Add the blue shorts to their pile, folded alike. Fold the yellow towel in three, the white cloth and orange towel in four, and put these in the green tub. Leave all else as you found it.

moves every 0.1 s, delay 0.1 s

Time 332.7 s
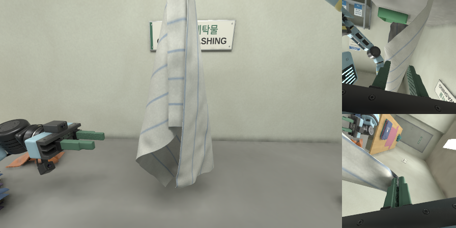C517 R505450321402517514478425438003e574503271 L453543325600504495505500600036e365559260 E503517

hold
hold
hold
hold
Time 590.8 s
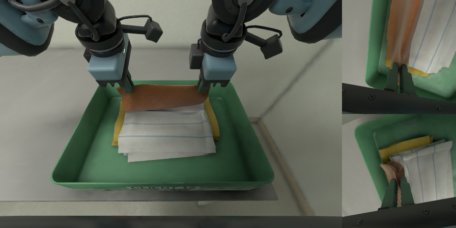C552 R519558316500597524500524403008e593501280 L471558316500597524500524403006e396517284 E500552

hold
hold
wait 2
R500506497498500500500 L500506496498500500500
R500513493497500500500 L500513493497500500500
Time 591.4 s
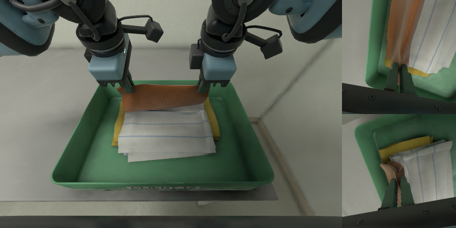C552 R519559316500597524500524403008e593501281 L471559316500597524500524403006e396517285 E500552

R500520489496500500500 L500519490495500500500
R500524487494500500500 L500523487494500500500
R500526486494500500500e500505503 L500526485494500500500
R500526485494500500500e496494499 L500526485495500499500
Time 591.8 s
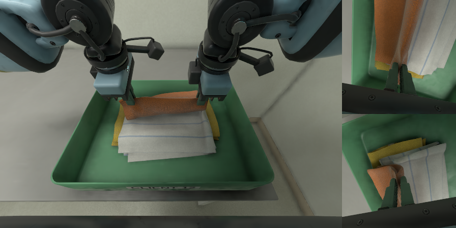C552 R519570310500599516500516401008e593505282 L471570310500599515500515401006e395522285 E500552

R500525485494500500500e492488497 L500525485494500500500
R500523485494500500500e492488497 L500523485494500500500
R500518487495500500500e494492498 L500518487495500500500
R500511490496500500500e496495499 L500512490496500500500
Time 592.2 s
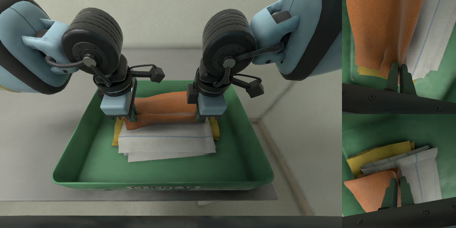C552 R519578305500600509500509400008e590500281 L471578304500600509500509400006e394527286 E500552

R500506494e498498500 L500506494
hold
R501501500499500500500
R500500500
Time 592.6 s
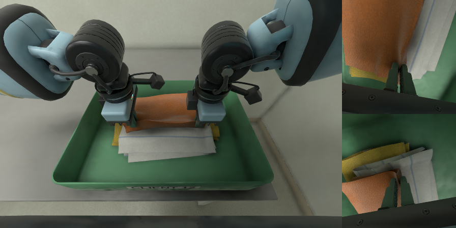C552 R519580303500600507500507400008e590500281 L471580303500600507500507400006e394528286 E500552

hold
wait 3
R500500497498500500500 L500501497498500500500
R500500495496500500500 L500501495496500500500
R500500496 L500500496
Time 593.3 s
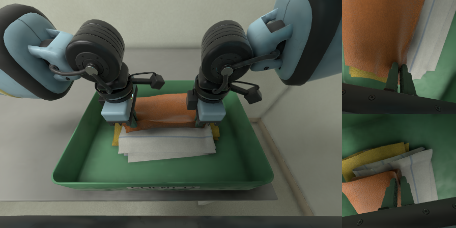C552 R519580302500600505500505400008e590500281 L471580302500600504500504400006e394528286 E500552

hold
R500500499499500500500
hold
hold
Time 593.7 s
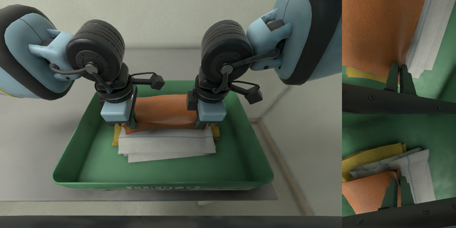C552 R519580302500600504500504400008e590500281 L471580302500600504500504400006e394528286 E500552

hold
R500501500500500500524 L500500500500500500526
hold
hold
hold
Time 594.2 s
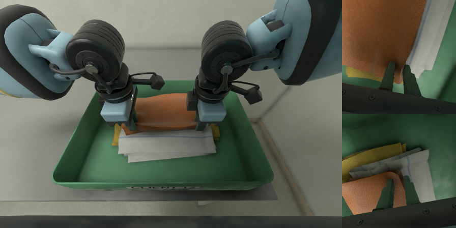C552 R519580302500600504500504400032e590500281 L471580302500600504500504400032e394528286 E500552

hold
hold
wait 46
R500491498499499500500 L500492498499500500500
R500482496499498500503 L500482496498500500503
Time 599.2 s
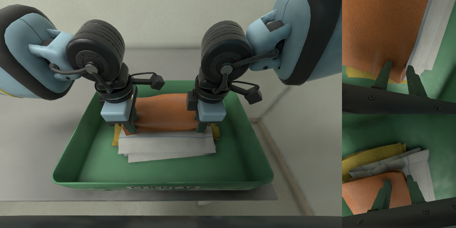C552 R519577301500600503501503400032e590500281 L471578301500600503500503400032e394528286 E500552

R501473496498496500500 L500473496498500500500
R501469496497495500503 L500468496498499500503e501482497
R504468498498495499500e507498495 L497468498498498500500e499482495
R507469501500494499503e511503496 L493469501499497500504e497483495
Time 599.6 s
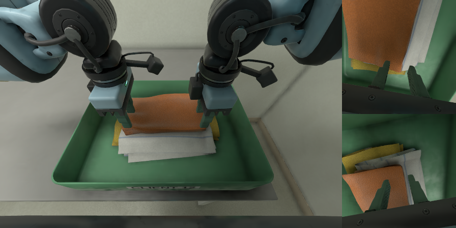C552 R520566300500600500507500400038e592497278 L471566300500600500501500400038e395521285 E500552

R512471503500494500500e515509498 L487471503500496500500
R517471505500494500504e517506495 L483471505500496500503
R523473507500494500500e519506493 L477473507500496500500
R527474509500494500503e520510494 L473474508500496500503
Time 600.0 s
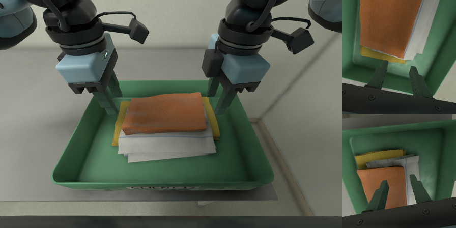C552 R528552302500600500518501402048e599500276 L462552302500600500508500400048e390516281 E500552

R531476511500494500500e520510493 L469475510500496500500
R533478512500495499500 L467478512500496500500
R529483511500496499500 L472484511500497500500
R521489509500497500500 L479489508500498500500
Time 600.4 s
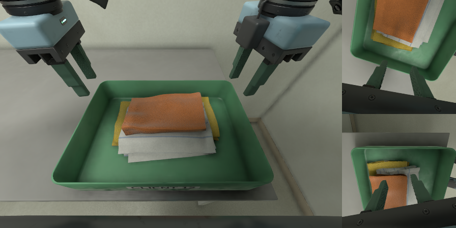C552 R540544307500600500524500403048e607503272 L450544307501600500513500401048e383515275 E500552

R511495505500498500500 L489495505
R503499502500499499503 L497498502500499501503
hold
R500500500
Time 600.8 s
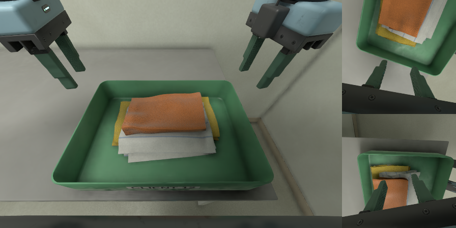C552 R542543308500600500526500404051e609503272 L448543308500600500514500401051e383515274 E500552

hold
hold
hold
hold
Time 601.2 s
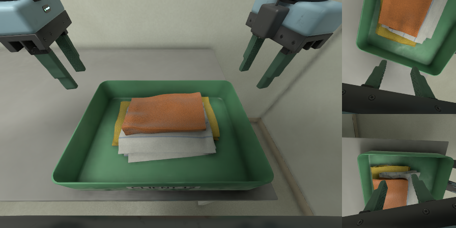C552 R542543308500600500526500403051e609503272 L448543308500600500514500401051e383515274 E500552

hold
hold
hold
hold
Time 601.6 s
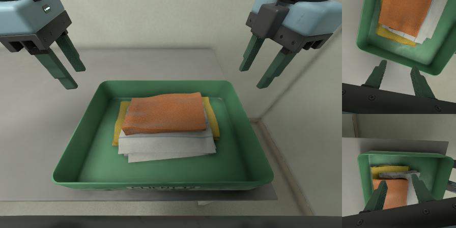C552 R542543308500600500526500403051e609503272 L448543308500600500514500401051e383515274 E500552

done
